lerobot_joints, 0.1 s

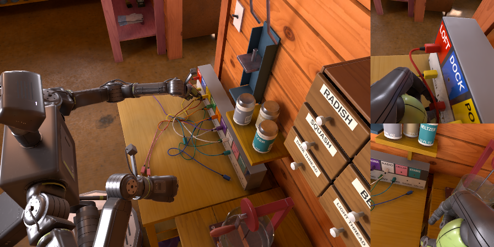R joints 118 74 -87 134 -95 78 -96, 393 -213 255, 9 36 -93, 97 -24 0, 12, tips 15 28 125, 15 65 125, 6 44 74, -10 41 66, -22 39 59. L joints 59 28 -45 70 18 -84 137, 696 303 55, 69 -22 -69, 5 -94 34, 1, tips 13 -36 124, 16 -59 126, 7 -45 62, -10 -43 56, -22 -42 51. Torso joints 283. Base. Camera 320 -648 1125, 19 59 -78, 96 -29 1
{"right_j1.pos": 118.4, "right_j2.pos": 73.6, "right_j3.pos": -87.2, "right_j4.pos": 134.1, "right_j5.pos": -95.3, "right_j6.pos": 78.2, "right_j7.pos": -95.6, "right_grip.pos": 12, "right_thumb_x.pos": 15.1, "right_thumb_y.pos": 27.8, "right_thumb_z.pos": 124.5, "right_index_x.pos": 15.2, "right_index_y.pos": 65.1, "right_index_z.pos": 125.2, "right_middle_x.pos": 6.0, "right_middle_y.pos": 44.0, "right_middle_z.pos": 74.3, "right_ring_x.pos": -10.1, "right_ring_y.pos": 40.5, "right_ring_z.pos": 66.0, "right_little_x.pos": -21.7, "right_little_y.pos": 39.4, "right_little_z.pos": 59.3, "left_j1.pos": 58.6, "left_j2.pos": 28.0, "left_j3.pos": -44.9, "left_j4.pos": 70.0, "left_j5.pos": 17.7, "left_j6.pos": -84.3, "left_j7.pos": 137.4, "left_grip.pos": 1, "left_thumb_x.pos": 12.5, "left_thumb_y.pos": -35.6, "left_thumb_z.pos": 123.5, "left_index_x.pos": 15.6, "left_index_y.pos": -58.6, "left_index_z.pos": 126.2, "left_middle_x.pos": 6.7, "left_middle_y.pos": -44.9, "left_middle_z.pos": 62.4, "left_ring_x.pos": -9.8, "left_ring_y.pos": -43.0, "left_ring_z.pos": 56.0, "left_little_x.pos": -21.6, "left_little_y.pos": -41.5, "left_little_z.pos": 51.4, "t1.pos": 283.5, "forward.pos": 0.0, "left.pos": 0.0, "turn_left.pos": 0.0}

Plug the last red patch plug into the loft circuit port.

{"right_j1.pos": 118.3, "right_j2.pos": 73.6, "right_j3.pos": -87.3, "right_j4.pos": 133.9, "right_j5.pos": -95.3, "right_j6.pos": 78.1, "right_j7.pos": -95.7, "right_grip.pos": 12, "right_thumb_x.pos": 14.9, "right_thumb_y.pos": 27.3, "right_thumb_z.pos": 124.5, "right_index_x.pos": 14.5, "right_index_y.pos": 66.1, "right_index_z.pos": 125.3, "right_middle_x.pos": 6.0, "right_middle_y.pos": 43.9, "right_middle_z.pos": 74.2, "right_ring_x.pos": -10.1, "right_ring_y.pos": 40.5, "right_ring_z.pos": 66.1, "right_little_x.pos": -21.4, "right_little_y.pos": 39.4, "right_little_z.pos": 59.4, "left_j1.pos": 58.8, "left_j2.pos": 27.6, "left_j3.pos": -45.0, "left_j4.pos": 69.4, "left_j5.pos": 17.7, "left_j6.pos": -83.3, "left_j7.pos": 137.2, "left_grip.pos": 0, "left_thumb_x.pos": 18.8, "left_thumb_y.pos": -66.0, "left_thumb_z.pos": 109.6, "left_index_x.pos": 22.7, "left_index_y.pos": -24.4, "left_index_z.pos": 108.5, "left_middle_x.pos": 6.6, "left_middle_y.pos": -44.9, "left_middle_z.pos": 62.3, "left_ring_x.pos": -10.0, "left_ring_y.pos": -42.8, "left_ring_z.pos": 55.8, "left_little_x.pos": -21.9, "left_little_y.pos": -41.3, "left_little_z.pos": 51.7, "t1.pos": 283.5, "forward.pos": 0.0, "left.pos": 0.0, "turn_left.pos": 0.0}
